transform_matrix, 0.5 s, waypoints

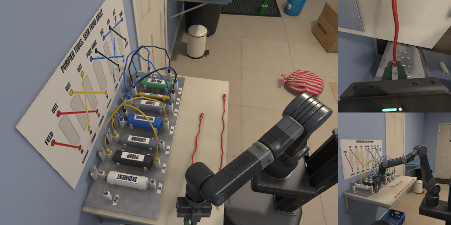R 482 419 106, 5 46 -89, -97 -20 -16, 13. Base. Camera 517 608 999, 11 -60 -79, -99 -17 0
matrix: 0.254 -0.966 0.047 0.482 -0.863 -0.204 0.462 0.419 -0.437 -0.158 -0.885 0.106; gripper: 0.013
base: 0.000 0.000 0.000

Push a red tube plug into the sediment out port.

matrix: 0.553 -0.799 0.237 0.639 -0.830 -0.552 0.075 0.405 0.071 -0.238 -0.969 0.131; gripper: 0.000
